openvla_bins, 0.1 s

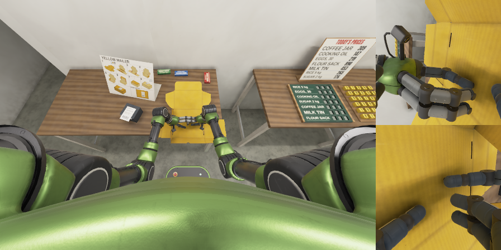R 20 -10 964, -72 27 64, -70 -28 -66, 30, tips 0 -24 146, 12 23 146, -12 23 146. L 4 -9 905, 90 16 41, -44 37 82, 126, tips 0 74 145, 12 -73 147, -12 -73 146. Base. Head 0 66. Camera 910, 0 -41 -91

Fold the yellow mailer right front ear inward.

128 128 128 128 128 128 117 128 128 128 128 128 128 128 128 128 127 129 130 128 128 128 255 128 128 128 128 128 128 128 128 128 128 128 128 128 128
